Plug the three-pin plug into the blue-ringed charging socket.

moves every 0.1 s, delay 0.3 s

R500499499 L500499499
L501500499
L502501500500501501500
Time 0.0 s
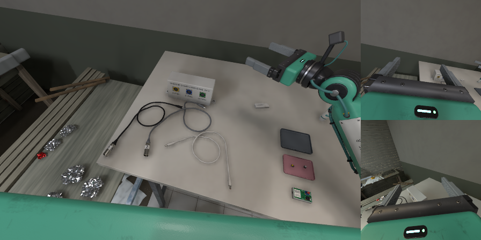C553 R560577364435507576576500565110e633624253 L403557335536508593593494465110e363624227

L505503501500502502500e501501505
L509505503499503502500e501503509
L512508506499504503500e502503511
L516511508498506505500e501504513
L520513508498508506500e502503516
L524515509498509507500e503504519
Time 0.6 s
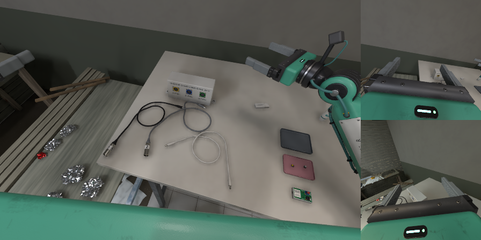C553 R560577364435507576576500565110e633624253 L405559336538509592593495462110e363624228

L528517510499511508500e503504521
L533519510499513510500e504504524
L537520509499514511500e504503527
L541521507500516512500e505502529
L544522505501518513500e505501531
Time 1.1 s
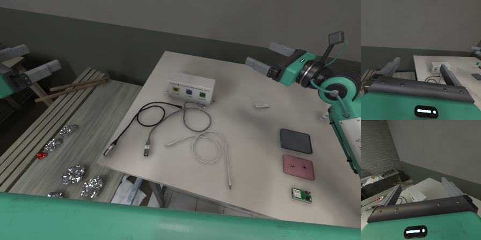C553 R560577364435507576576500565110e633624253 L416567342550517585586504449110e365626237

L546523503501519515500e505499533
L549524501502521516500e506497535
L550525498503522516500e507496535
L550526494504524517500e507495536
L549527490505525518500e507492537
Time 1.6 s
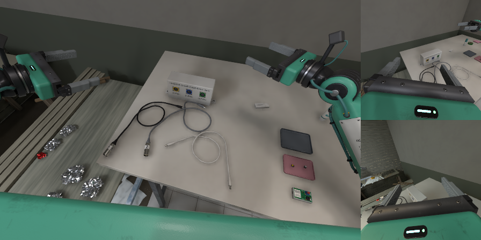C553 R560577363435507576576500565110e633624253 L436577346566529570567520429110e368627252

L547528487506526518500e507490536
L544529484506528519500e507488537
L539531481506528519500e508485537
L534532480507529519500e507484535
L528532479507529518500e507482533
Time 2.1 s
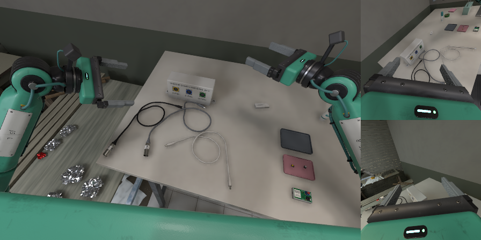C553 R560577363435507576576500565110e633624253 L464593343578550538517542411110e371624270

L522532478506529518500e507480532
L515532479506528518500e507479530
L509532480505527517500e506479528
L503531481504527517500e506478527
L497529483504526516500e505478524
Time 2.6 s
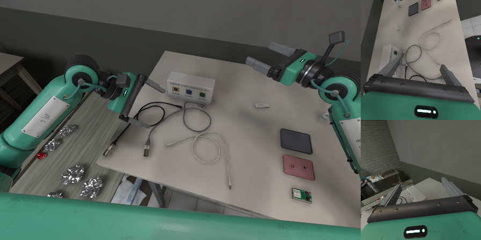C554 R560577363435507576576500565110e633624253 L481611334568573506456547423110e375616288

L492527485503524515500e505478521
L489525487502522514500e504479518
L486522489501521514500e505480517
L484519491500519513500e504480516
L483516493500517511500e503481513
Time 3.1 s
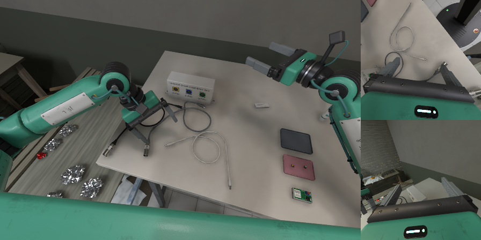C554 R560577363435507576576500565110e633624253 L482627325541590486415532458110e377604301

L483514495499514510500e503483511
L484511496499512509500e503486509
L486509496499511508500e503489508
L488507497499509506500e501490506
L490505498499506505500e502492505
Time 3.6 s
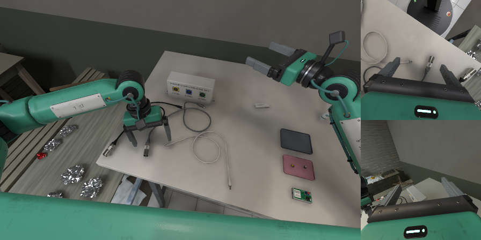C554 R560577363435507576576500565110e633624253 L474637321513596477401511490110e379594308

L493503499500504503500e501494503
L496501499500502502500
hold
hold
hold
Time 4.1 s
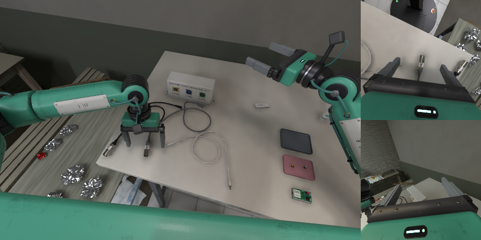C554 R560577363435507576576500565110e633624252 L469641320500597474400501503110e379589311

hold
hold
L500499498
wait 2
L499500500498500500460
L499502501494500500460
L499505503489500500460
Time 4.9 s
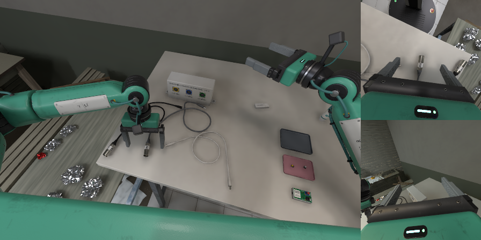C554 R560577363435507576576500565110e633624252 L468641319499597474400500504110e380589311

L499508505486500500467
L499510505487500500500
L499511504489500501500
L499513501493500501500
L500515500497500500500
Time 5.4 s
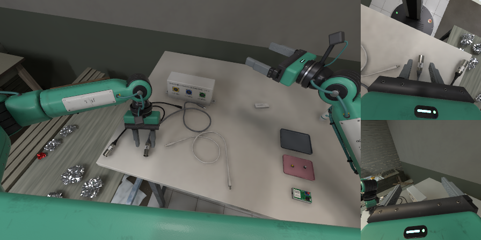C554 R560577363435507576576500565110e633624252 L468644321499591458400501504046e382591312

L500512499
L500506499
L499502499
hold
hold
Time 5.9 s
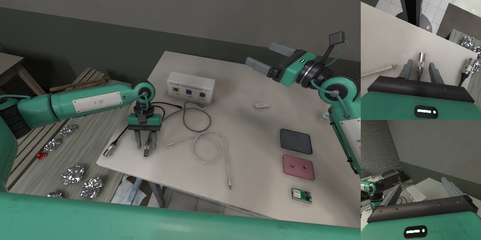C554 R560577363435507576576500565110e633624252 L468651322498587450400500504046e385595312

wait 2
L500499499500500500460
L500499499500500500460
L500499499500500500460
L500499499500500500480
hold
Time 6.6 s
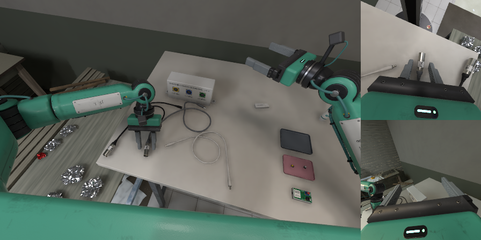C554 R560577363435507576576500565110e633624252 L468651322498587450400500504043e385595312

hold
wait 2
L499497500
L500493500
L501488500501498500500
L502486500502495501500
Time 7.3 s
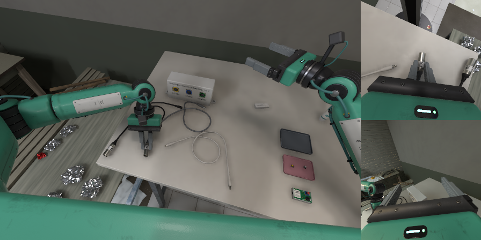C554 R560577363435507576576500565110e633624252 L468651322498587450400500504018e385595312

L503485502503491502500
L504484504503488502500
L506486505504485502500
L507489505505482502500
L507490505505481502500
